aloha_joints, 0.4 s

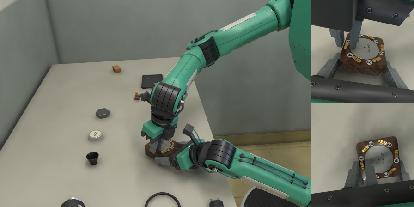R joints 70 -5 -77 61 -128 98 112, 663 92 50, 17 -20 -97, -76 -65 0, 13. L joints 11 17 -19 105 51 -51 149, 622 86 19, 60 -68 -42, -75 -66 0, 85. Torso joints 616. Camera 719 879 672, -7 -86 -50, -99 11 -5
[0.199, 0.295, -0.327, 1.832, 0.888, -0.885, 2.593, 0.77, 1.224, -0.095, -1.350, 1.069, -2.243, 1.712, 1.957, 0.12, 0.616]

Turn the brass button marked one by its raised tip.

[0.199, 0.295, -0.328, 1.832, 0.886, -0.885, 2.592, 0.68, 1.223, -0.091, -1.349, 1.075, -2.242, 1.711, 1.958, 0.02, 0.616]
